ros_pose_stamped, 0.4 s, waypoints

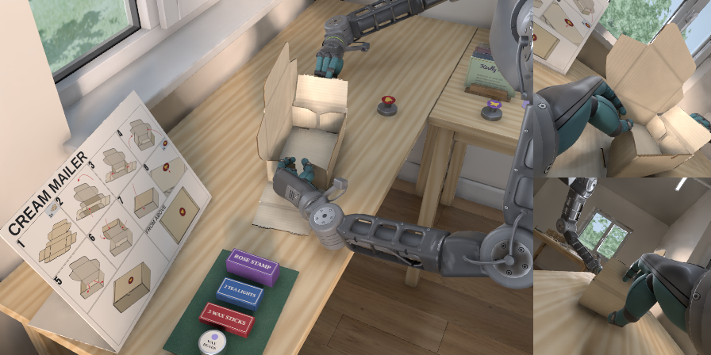R 414 -195 93, 6 73 -68, 8 67 74, 47, tips 15 5 124, 15 90 125, 6 44 74, -10 40 66. L 454 78 61, -2 -98 -21, -99 5 -14, 4, tips 21 -32 123, 17 -60 124, 7 -44 73, -10 -40 65. Base. Camera 319 1049 873, 16 -74 -66, -98 -19 -2
right_pose: {position: {x: 0.4141, y: -0.1954, z: 0.0930}, orientation: {x: 0.047, y: 0.914, z: 0.403, w: 0.012}}
right_gripper: {position: 0.0473}
right_thumb: {thumb_x: 0.0151, thumb_y: 0.0047, thumb_z: 0.1241}
right_index: {index_x: 0.0150, index_y: 0.0902, index_z: 0.1249}
right_middle: {middle_x: 0.0062, middle_y: 0.0437, middle_z: 0.0743}
right_ring: {ring_x: -0.0098, ring_y: 0.0401, ring_z: 0.0664}
left_pose: {position: {x: 0.4543, y: 0.0779, z: 0.0605}, orientation: {x: 0.502, y: -0.594, z: 0.470, w: 0.416}}
left_gripper: {position: 0.0045}
left_thumb: {thumb_x: 0.0213, thumb_y: -0.0322, thumb_z: 0.1231}
left_index: {index_x: 0.0175, index_y: -0.0595, index_z: 0.1236}
left_middle: {middle_x: 0.0065, middle_y: -0.0438, middle_z: 0.0728}
left_ring: {ring_x: -0.0099, ring_y: -0.0400, ring_z: 0.0653}
base: {forward: 0.0000, left: 0.0000, turn_left: 0.000}

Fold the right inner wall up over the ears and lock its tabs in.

right_pose: {position: {x: 0.4136, y: -0.1957, z: 0.0927}, orientation: {x: 0.047, y: 0.916, z: 0.398, w: 0.013}}
right_gripper: {position: 0.0476}
right_thumb: {thumb_x: 0.0149, thumb_y: 0.0046, thumb_z: 0.1248}
right_index: {index_x: 0.0149, index_y: 0.0907, index_z: 0.1259}
right_middle: {middle_x: 0.0055, middle_y: 0.0437, middle_z: 0.0744}
right_ring: {ring_x: -0.0098, ring_y: 0.0401, ring_z: 0.0658}
left_pose: {position: {x: 0.4540, y: 0.0809, z: 0.0575}, orientation: {x: 0.483, y: -0.610, z: 0.491, w: 0.392}}
left_gripper: {position: 0.0154}
left_thumb: {thumb_x: 0.0153, thumb_y: -0.0251, thumb_z: 0.1244}
left_index: {index_x: 0.0148, index_y: -0.0672, index_z: 0.1251}
left_middle: {middle_x: 0.0065, middle_y: -0.0439, middle_z: 0.0719}
left_ring: {ring_x: -0.0099, ring_y: -0.0399, ring_z: 0.0645}
base: {forward: 0.0004, left: -0.0001, turn_left: 0.001}
